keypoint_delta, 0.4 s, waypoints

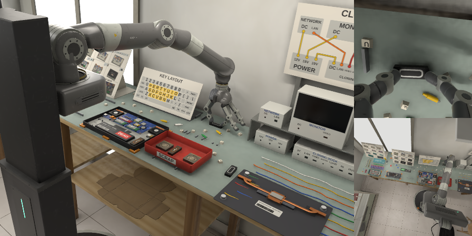R 246 735 1468, 0 100 0, 82 0 -57, 44, tips 0 -35 176, 30 124 157, 0 32 178, -30 119 162. Base. Camera 768, 2 45 89, 100 -6 0

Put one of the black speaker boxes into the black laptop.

R500491500511499491486500508t500536485i500488510m500448473r500492506 B500500500
